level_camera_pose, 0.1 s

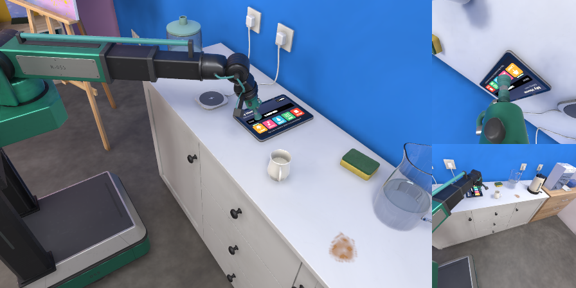R 135 644 805, 38 92 1, -92 38 14, 40. Camera 1535, 0 69 73, 100 0 0
R534661451538592501408538514040

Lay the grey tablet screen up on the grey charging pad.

R540662463534594500407533514040
